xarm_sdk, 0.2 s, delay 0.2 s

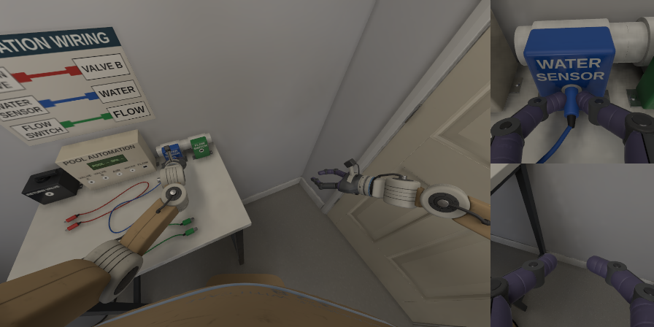R 465 -280 92, 64 53 -56, 64 -77 0, 28, tips 0 -23 146, 0 22 146. L 584 312 55, 78 37 -50, 42 -91 0, 6, tips 0 11 145, 0 -12 146. Base. Head 0 49. Camera 91 -3 591, 66 0 -75, 0 -100 0
right.set_servo_cartesian([464.6, -279.8, 91.7, -179.9, -56.0, 39.8])
right.set_gripper_position(187)
right.move_thumb(0.0, -22.6, 146.2)
right.move_index(0.0, 21.6, 146.2)
left.set_servo_cartesian([583.6, 312.2, 54.7, -179.7, -59.7, 24.7])
left.set_gripper_position(43)
left.move_thumb(0.0, 11.0, 144.9)
left.move_index(0.0, -12.1, 145.8)
base.move(0.0, 0.0, 0.0)
head.move(0.0, 48.7)

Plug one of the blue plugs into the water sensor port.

right.set_servo_cartesian([466.2, -279.2, 91.3, -179.9, -56.0, 39.8])
right.set_gripper_position(190)
right.move_thumb(0.0, -23.0, 145.9)
right.move_index(0.0, 21.9, 146.3)
left.set_servo_cartesian([579.6, 311.5, 55.2, -179.6, -59.9, 24.7])
left.set_gripper_position(0)
left.move_thumb(0.0, -12.8, 131.1)
left.move_index(0.0, 24.9, 123.0)
base.move(0.1, 0.1, 0.0)
